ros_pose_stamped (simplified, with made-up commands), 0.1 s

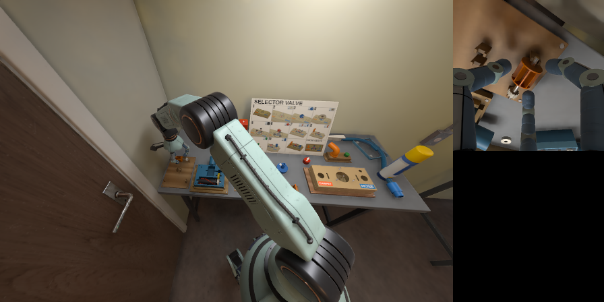R 584 187 43, 0 0 -100, 86 -51 0, 48, tips 0 -32 147, 28 16 147, -27 16 147. Base. Camera 40 176 690, 56 -28 -78, -45 -89 0
pose: {position: {x: 0.5844, y: 0.1870, z: 0.0434}, orientation: {x: -0.868, y: -0.496, z: -0.002, w: 0.001}}
gripper: {position: 0.0477}
thumb: {thumb_x: 0.0000, thumb_y: -0.0321, thumb_z: 0.1468}
index: {index_x: 0.0277, index_y: 0.0161, index_z: 0.1472}
middle: {middle_x: -0.0273, middle_y: 0.0156, middle_z: 0.1466}
base: {forward: 0.0000, left: 0.0000, turn_left: 0.000}

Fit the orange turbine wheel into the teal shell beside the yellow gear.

pose: {position: {x: 0.5843, y: 0.1870, z: 0.0436}, orientation: {x: -0.868, y: -0.496, z: -0.002, w: 0.001}}
gripper: {position: 0.0461}
thumb: {thumb_x: 0.0000, thumb_y: -0.0297, thumb_z: 0.1467}
index: {index_x: 0.0252, index_y: 0.0147, index_z: 0.1471}
middle: {middle_x: -0.0254, middle_y: 0.0146, middle_z: 0.1466}
base: {forward: -0.0001, left: 0.0000, turn_left: 0.000}
